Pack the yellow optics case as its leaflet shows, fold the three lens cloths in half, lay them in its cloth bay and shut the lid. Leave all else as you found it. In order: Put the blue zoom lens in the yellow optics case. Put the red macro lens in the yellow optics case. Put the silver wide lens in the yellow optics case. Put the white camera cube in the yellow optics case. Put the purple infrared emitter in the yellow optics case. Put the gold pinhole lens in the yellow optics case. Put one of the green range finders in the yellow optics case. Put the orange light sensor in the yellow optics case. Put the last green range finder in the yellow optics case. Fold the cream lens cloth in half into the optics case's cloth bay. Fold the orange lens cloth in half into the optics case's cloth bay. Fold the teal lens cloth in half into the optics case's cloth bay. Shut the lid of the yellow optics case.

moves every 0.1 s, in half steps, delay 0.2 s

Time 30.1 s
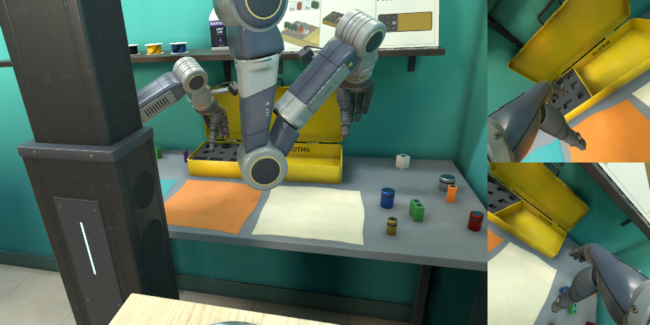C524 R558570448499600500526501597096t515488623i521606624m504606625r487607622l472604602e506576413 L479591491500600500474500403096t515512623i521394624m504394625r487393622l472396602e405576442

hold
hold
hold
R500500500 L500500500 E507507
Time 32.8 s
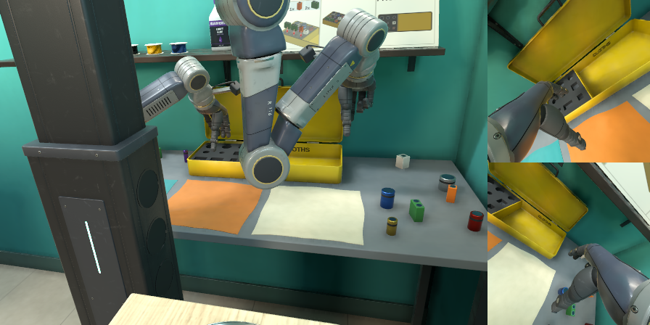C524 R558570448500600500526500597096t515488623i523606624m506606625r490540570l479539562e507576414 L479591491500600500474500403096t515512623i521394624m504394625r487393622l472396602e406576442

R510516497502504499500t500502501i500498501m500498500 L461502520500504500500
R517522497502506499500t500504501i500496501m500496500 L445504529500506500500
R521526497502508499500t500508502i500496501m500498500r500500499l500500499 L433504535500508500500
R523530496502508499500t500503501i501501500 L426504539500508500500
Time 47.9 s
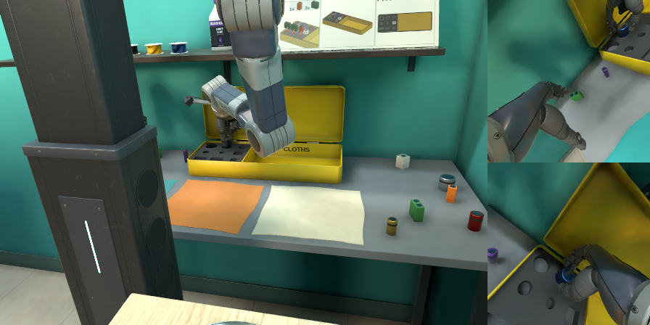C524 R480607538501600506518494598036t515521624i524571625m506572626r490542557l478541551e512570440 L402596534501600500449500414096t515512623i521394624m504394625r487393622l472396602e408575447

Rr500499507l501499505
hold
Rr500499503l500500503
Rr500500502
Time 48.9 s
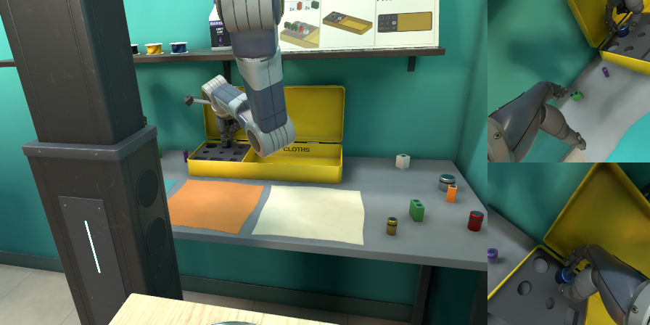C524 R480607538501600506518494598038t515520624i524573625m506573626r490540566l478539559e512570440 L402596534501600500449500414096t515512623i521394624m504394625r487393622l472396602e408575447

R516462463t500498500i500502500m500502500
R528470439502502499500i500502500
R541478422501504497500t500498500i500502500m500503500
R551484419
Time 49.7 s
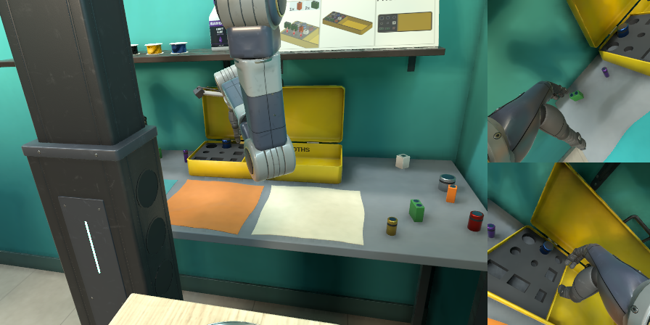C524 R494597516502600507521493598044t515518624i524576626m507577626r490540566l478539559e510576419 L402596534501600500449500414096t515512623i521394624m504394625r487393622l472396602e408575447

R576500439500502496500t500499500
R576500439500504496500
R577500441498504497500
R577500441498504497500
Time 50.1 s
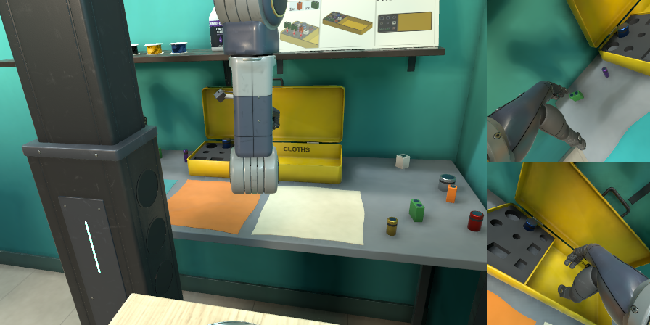C524 R512597502505600506523493597044t515517624i524576626m507577626r490540566l478539559e502575402 L402596534501600500449500414096t515512623i521394624m504394625r487393622l472396602e408575447

R577502441498504497500
R576502439498504497500
R576500439500504496500i500501500
R577500441
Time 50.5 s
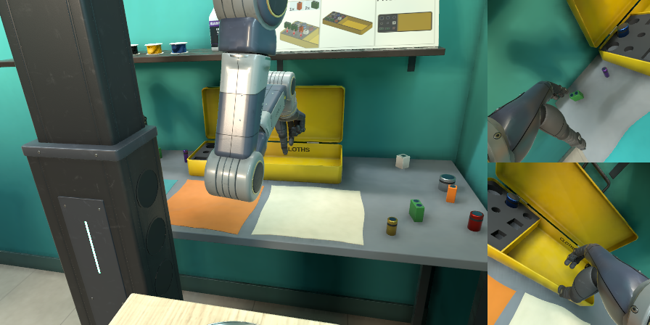C524 R529597489507600505526493596045t515517624i524576626m507577626r490540566l478539559e494573394 L402596534501600500449500414096t515512623i521394624m504394625r487393622l472396602e408575447

R577500441498502497500
R577500441498504497500
R576500439498504497500
R578500438498504497500
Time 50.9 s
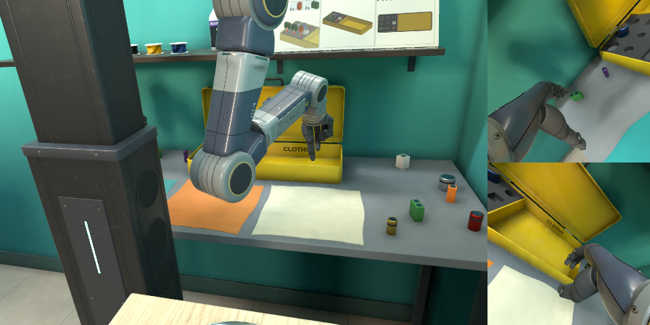C524 R546597476510599504528493596045t514517624i524577626m507577626r490540566l478539559e488572393 L402596534501600500449500414096t515512623i521394624m504394625r487393622l472396602e408575447

R576502439498504497500
R577502441
R577502441499504498500
R577502441500504496500
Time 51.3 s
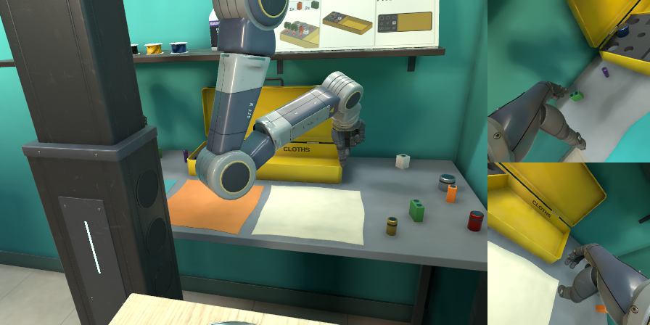C524 R563598463512599503530493595045t515517624i524577626m507577626r490540566l478539559e489573399 L402596534501600500449500414096t515512623i521394624m504394625r487393622l472396602e408575447

R576504439500504496500
R574508440498504497500
R575510442
R576512444498502497500
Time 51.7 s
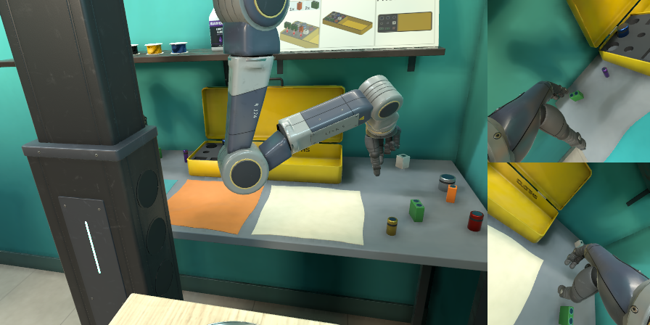C524 R581599449514599503533492594045t515517624i524577626m507577626r490540566l478539559e496576408 L402596534501600500449500414096t515512623i521394624m504394625r487393622l472396602e408575447

R577512441498504497500
R575512442498504497500
R575512442498504497500e571488516
R574512440
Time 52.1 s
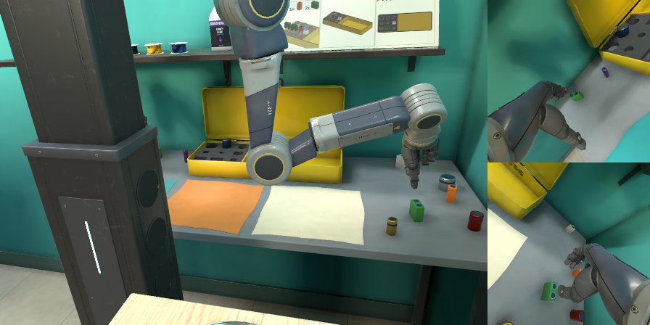C524 R598602437516599502535493593045t515517624i524577626m507577626r490540566l478539559e510576417 L402596534500600500449500414096t515512623i521394624m504394625r487393622l472396602e408575447

R571512442498502497500
R560510452498502497500
R547506462498502497500
R534502474
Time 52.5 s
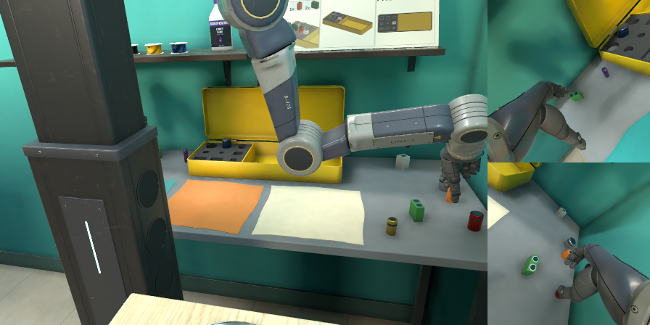C524 R614605424518598501536493593045t515517624i524577626m507577626r490540566l478539559e527572420 L402596534500600500449500414096t515512623i521394624m504394625r487393622l472396602e408575447

R521500484499502498500
R507500492
hold
R497498499
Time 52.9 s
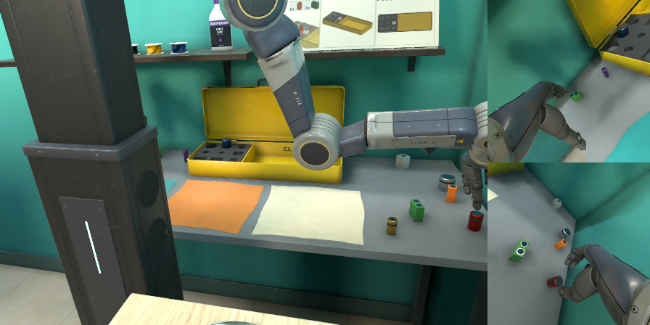C524 R621606419519598500537493593045t515517624i524577626m507577626r490540566l478539559e535569419 L402596534500600500449500414096t515512623i521394624m504394625r487393622l472396602e408575447

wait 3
R497498499
R496498500
hold
hold
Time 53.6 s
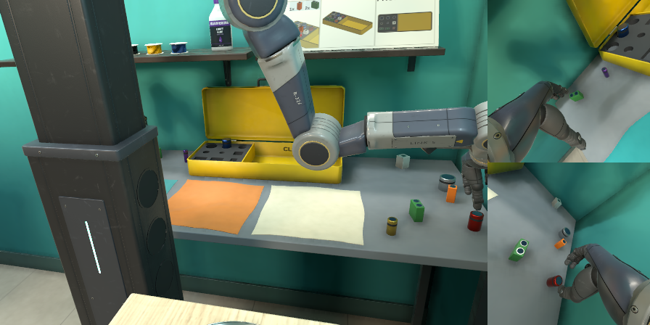C524 R621606419519598500537493593045t515517624i524577626m507577626r490540566l478539559e535569419 L402596534500600500449500414096t515512623i521394624m504394625r487393622l472396602e408575447

R501504497
R504512495t501502500i500499500m500499500
R506520494t500501500
R508526493
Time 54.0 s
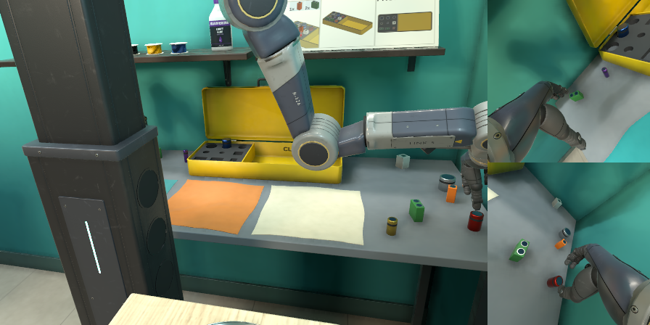C524 R621606419519598500537493593045t515517624i524577626m507577626r490540566l478539559e535569419 L402596534500600500449500414096t515512623i521394624m504394625r487393622l472396602e408575447

R506530494t500505499i500497499m500497499r500500499
R503530496t501500500i500499500m500499500r500499500
R499524498t501504500i500498500m500497500r500500499
R499514498t500499500i500500501m499500500r500500501
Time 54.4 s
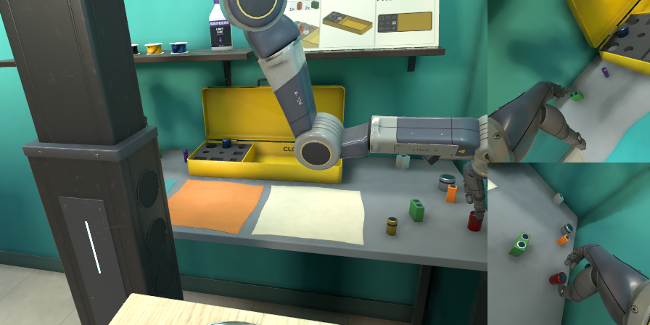C524 R623612418519598500537493593041t515519624i524575625m506575625r490540566l478539559e536569418 L402596534500600500449500414096t515512623i521394624m504394625r487393622l472396602e408575447

R500506500m500501500
Rm500501500
hold
Ri500500499
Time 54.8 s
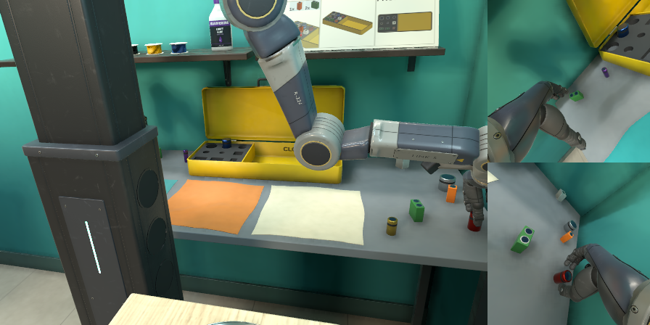C524 R623616418519598500537493593039t515520624i524575626m506574625r490540566l478539559e536569418 L402596534500600500449500414096t515512623i521394624m504394625r487393622l472396602e408575447

Rt500503500i500494499m500496500
Rt500504501m500495500
Rm500495500
Rt500504500i500496500m500495500
Rt500505500m500495500
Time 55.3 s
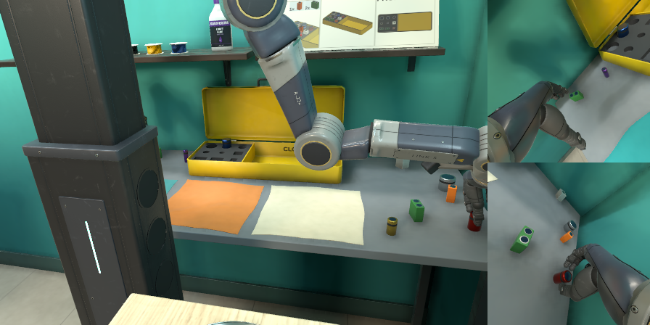C524 R623616418519598500537493593033t515522624i524569625m506570625r490540566l478539559e536569418 L402596534500600500449500414096t515512623i521394624m504394625r487393622l472396602e408575447

Rt500505500i500496501m500495500
Rt500505500i500496500m500495500
Rt500503500i500495500m500495500
Rt500500499i500494500m500500499
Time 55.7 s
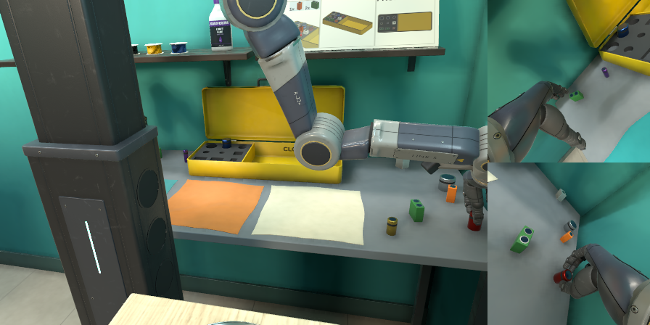C524 R623616418519598500537493593023t515527625i524565626m506565626r490540566l478539559e536569418 L402596534500600500449500414096t515512623i521394624m504394625r487393622l472396602e408575447

Ri500495500
Rt500508498i500499499m500496499r500500499
Rt501515497i499497498m500493498r500500497l500501498
Rt501516496i499496498m500493498l501500497
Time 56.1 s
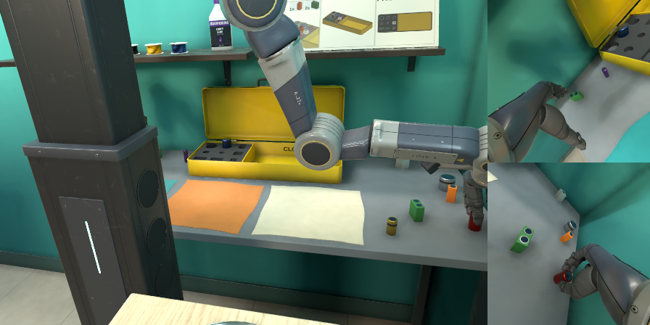C524 R623616418519598500537493593022t515526624i524561626m506564625r490540566l478539559e536569418 L402596534500600500449500414096t515512623i521394624m504394625r487393622l472396602e408575447

Ri499495498m500492497r500500497l501501497
Rt501513497r500500497l501501498
Rt501514497i499494498r500500497l500500498
Rr500500497l500500498
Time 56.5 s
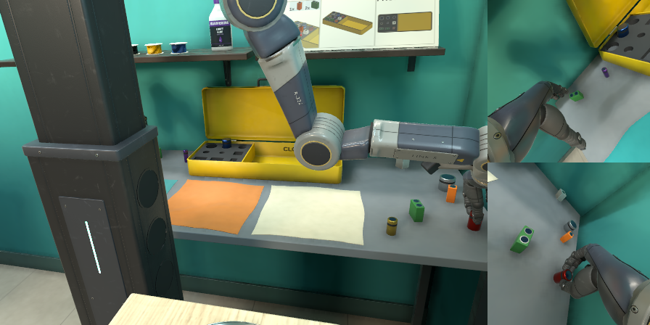C524 R623616418519598500537493593019t515529624i524562625m507563625r490540563l479540556e536569418 L402596534500600500449500414096t515512623i521394624m504394625r487393622l472396602e408575447

Rr500500497l500500498
Rt501515496m499491497l500501498
Rr500501497l500501498
Rl500501498
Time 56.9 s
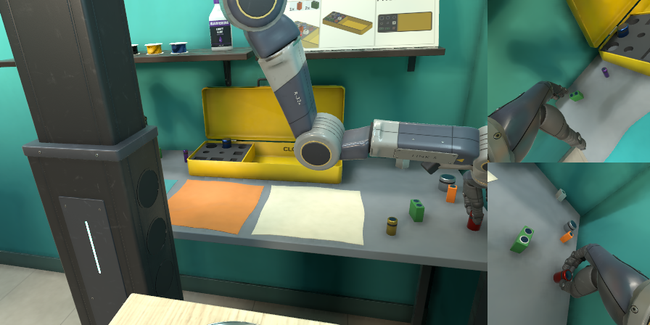C524 R623616418519598500537493593019t516529625i524561625m507563625r490540559l479540553e536569418 L402596534500600500449500414096t515512623i521394624m504394625r487393622l472396602e408575447

R497496499t501516495m500491496
R495486498i499494498r499501499l500501499
R495474498t501517495m500490496
R492456502i498493498r500502499
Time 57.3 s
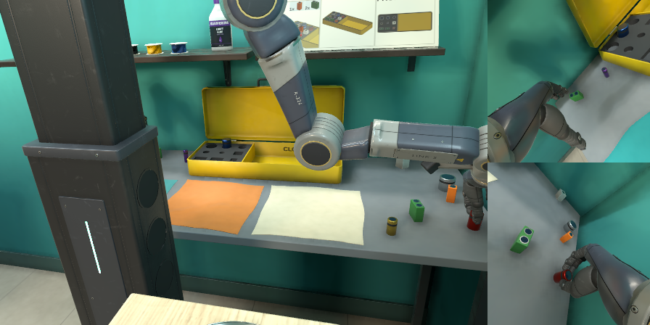C524 R623616418519598500537493593018t516529625i524561625m506563625r490541557l478541551e536569418 L402596534500600500449500414096t515512623i521394624m504394625r487393622l472396602e408575447

R486440508
R471442521
R456452536502498499500t501518495
R441470551502496499500
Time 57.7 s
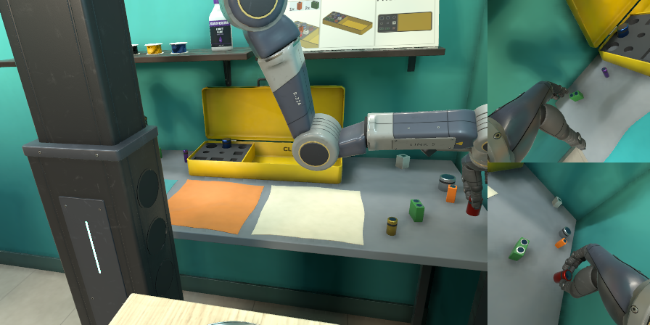C524 R621605420519598499537493593018t516529625i523561625m506563625r490543556l478542551e535569419 L402596534500600500449500414096t515512623i521394624m504394625r487393622l472396602e408575447

R431484561500496500500
R427490566501496502500
R425492567501496502500
R424494565500496500500
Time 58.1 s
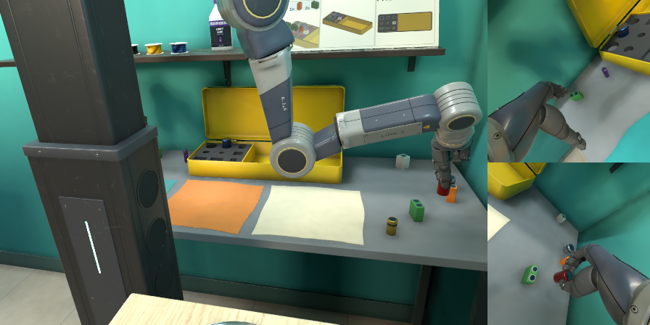C524 R607599432520598500535493593018t516529625i523561625m506563625r490543556l478542551e523573420 L402596534500600500449500414096t515512623i521394624m504394625r487393622l472396602e408575447

R422496562502496499500
R421498560502496499500
R421498560
R421498560500496500500t500518495i499493498m499489495
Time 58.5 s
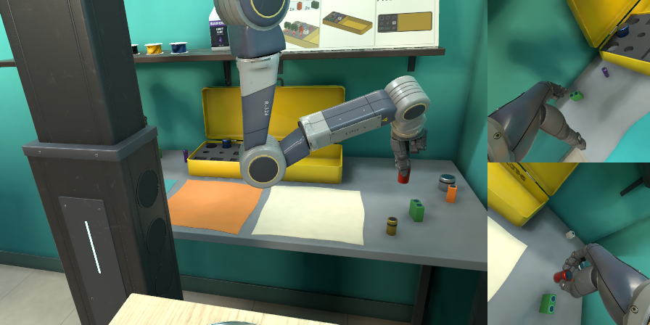C524 R590598447520598501532493594018t516529625i523561625m506563625r490543556l478542551e506576415 L402596534500600500449500414096t515512623i521394624m504394625r487393622l472396602e408575447

R421500560
R421500560503496501500
R421498560503496501500
R423498559502496499500
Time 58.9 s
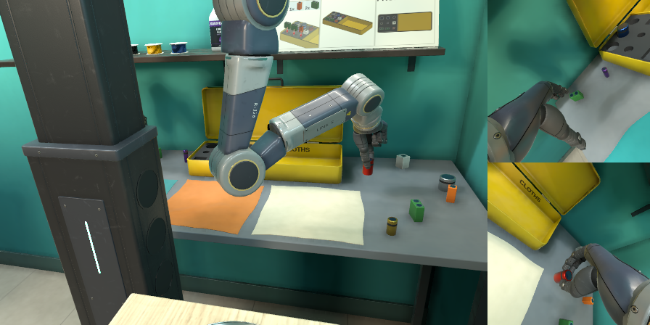C524 R573598461520598501530493595018t516529625i524561625m506562625r490543556l478542551e494575405 L402596534500600500449500414096t515512623i521394624m504394625r487393622l472396602e408575447

R421500560502496499500
R421500560500496500500
R421498560500496500500
R421498560502496499500
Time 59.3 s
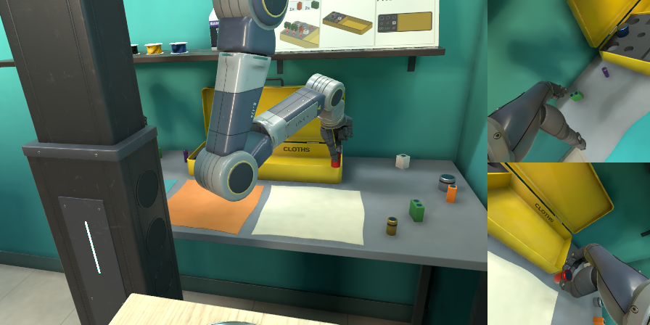C524 R555598475521598502527492596018t516529625i524561625m506562625r490543556l478542551e489573396 L402596534500600500449500414096t515512623i521394624m504394625r487393622l472396602e408575447

R421500560502496499500
R421498560500496500500
R421498560500496500500
R421498560
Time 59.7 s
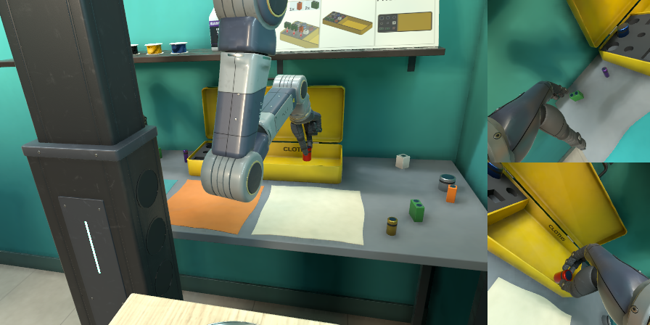C524 R538598489521598503524492597018t516529625i524561625m506562625r490543556l478542551e493573393 L402596534500600500449500414096t515512623i521394624m504394625r487393622l472396602e408575447

R421498560501496502500
R425500563
R426502564502496499500
R427502566t499518494
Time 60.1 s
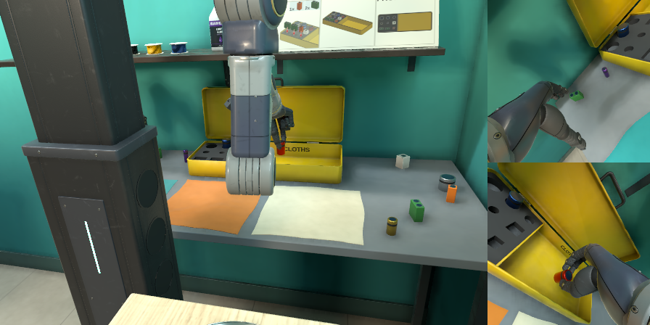C524 R520598503521598504521492597018t516529625i524561625m506562625r490543556l478542551e501575400 L402596534500600500449500414096t515512623i521394624m504394625r487393622l472396602e408575447

R431502569502496499500
R432502570501496497500
R433504569
R446506563
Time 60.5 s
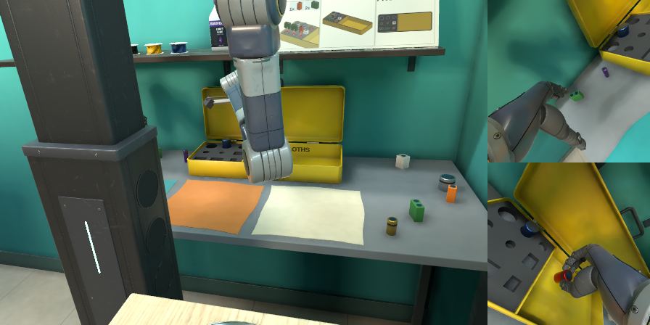C524 R505599518523597505519491598018t515529625i524561625m506562625r490543556l478542551e509576416 L402596534500600500449500414096t515512623i521394624m504394625r487393622l472396602e408575447

R460506552501498502500
R475506537
R486504524
R493500513
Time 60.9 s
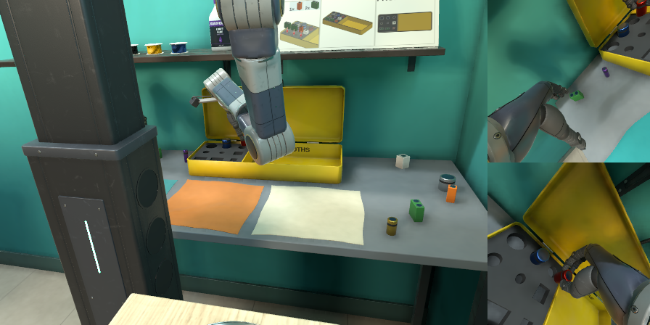C524 R494601532523597505518491598018t515529625i524561625m506562625r490543556l478542551e511572434 L402596534500600500449500414096t515512623i521394624m504394625r487393622l472396602e408575447

hold
R501498497502500499500
hold
R501500497
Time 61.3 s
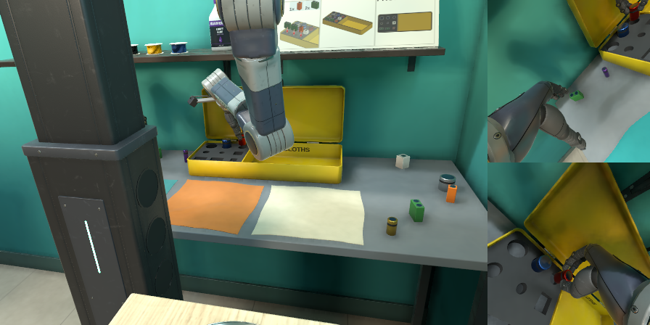C524 R492601534523597505518491598018t515529625i524561625m506562625r490543556l478542551e511571437 L402596534501600500449500414096t515512623i521394624m504394625r487393622l472396602e408575447

hold
hold
R502502499
R502504499
R502506499
